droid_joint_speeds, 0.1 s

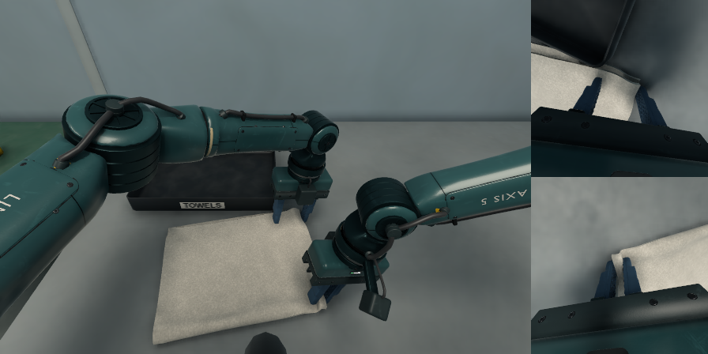R joints 106 39 -124 127 -88 49 70, 324 -93 816, -6 27 -96, -19 94 27, 13. L joints 93 -9 -111 55 103 -83 -106, 499 -55 818, -3 15 -99, 19 -97 -15, 54. Torso joints 316. Base. Head 0 40. Camera 113 -1 1254, 77 0 -64, 0 -100 0

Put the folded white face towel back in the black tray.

[0.00, -0.01, 0.00, 0.00, 0.00, 0.00, 0.01, 0.92, 0.00, -0.04, -0.02, -0.06, 0.00, -0.09, -0.03, 0.52, 0.000, 0.000, 0.000, 0.00, 0.00, 0.00]
